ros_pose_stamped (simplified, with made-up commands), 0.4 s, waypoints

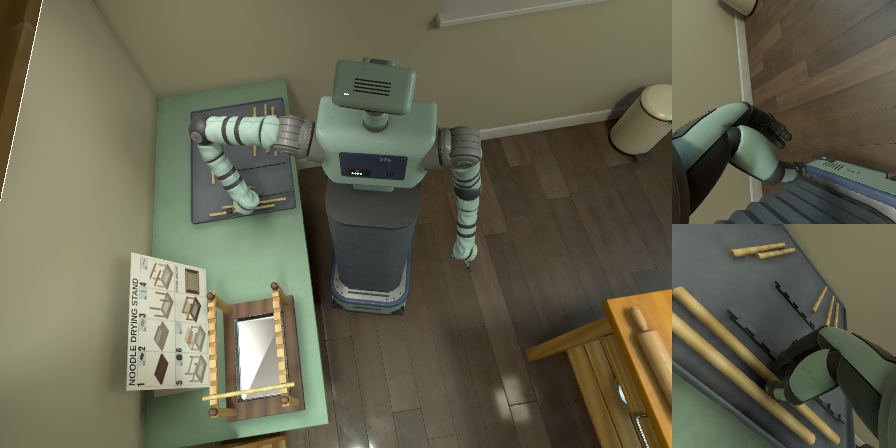R -2 -475 820, 0 1 -100, -97 -25 0, 16, tips 12 24 104, 18 53 106, 3 53 105. L 39 354 555, 5 -40 -92, 79 -55 28, 30, tips 13 -18 104, 17 -61 105, 3 -60 105. Base. Camera 723 39 2300, -40 -11 -91, -12 99 -6
right_pose: {position: {x: -0.0023, y: -0.4745, z: 0.8198}, orientation: {x: -0.790, y: 0.614, z: 0.002, w: 0.003}}
right_gripper: {position: 0.0163}
right_thumb: {thumb_x: 0.0125, thumb_y: 0.0242, thumb_z: 0.1042}
right_index: {index_x: 0.0180, index_y: 0.0531, index_z: 0.1056}
right_middle: {middle_x: 0.0033, middle_y: 0.0532, middle_z: 0.1053}
left_pose: {position: {x: 0.0387, y: 0.3536, z: 0.5554}, orientation: {x: 0.877, y: 0.435, z: -0.067, w: 0.195}}
left_gripper: {position: 0.0300}
left_thumb: {thumb_x: 0.0128, thumb_y: -0.0180, thumb_z: 0.1042}
left_index: {index_x: 0.0173, index_y: -0.0610, index_z: 0.1053}
left_middle: {middle_x: 0.0030, middle_y: -0.0602, middle_z: 0.1051}
base: {forward: 0.0000, left: 0.0000, turn_left: 0.000}

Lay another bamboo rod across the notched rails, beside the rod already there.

right_pose: {position: {x: -0.0024, y: -0.4742, z: 0.8144}, orientation: {x: -0.790, y: 0.614, z: 0.001, w: 0.002}}
right_gripper: {position: 0.0166}
right_thumb: {thumb_x: 0.0125, thumb_y: 0.0237, thumb_z: 0.1045}
right_index: {index_x: 0.0182, index_y: 0.0530, index_z: 0.1051}
right_middle: {middle_x: 0.0041, middle_y: 0.0543, middle_z: 0.1059}
left_pose: {position: {x: 0.0388, y: 0.3537, z: 0.5554}, orientation: {x: 0.877, y: 0.435, z: -0.067, w: 0.195}}
left_gripper: {position: 0.0297}
left_thumb: {thumb_x: 0.0130, thumb_y: -0.0184, thumb_z: 0.1042}
